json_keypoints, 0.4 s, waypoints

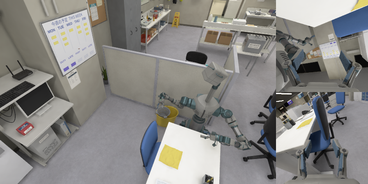R 181 -506 791, 97 15 -18, 8 -93 -37, 60. L 419 30 881, -14 -94 -32, 91 -25 34, 96. Base. Camera 1462 -186 2197, -67 -34 -66, -44 90 -1
{"right": {"points": [64.6, -524.2, 812.5, 178.3, -469.2, 806.0, 184.4, -543.4, 776.6]}, "left": {"points": [435.5, 143.0, 919.1, 471.8, 16.1, 900.4, 366.3, 44.6, 861.5]}, "base": [0.0, 0.0, 0.000]}

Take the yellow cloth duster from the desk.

{"right": {"points": [-32.6, -475.5, 757.8, 92.4, -458.2, 749.0, 71.9, -519.6, 702.0]}, "left": {"points": [478.7, 100.8, 951.2, 497.4, -27.3, 919.2, 416.0, 28.6, 858.3]}}
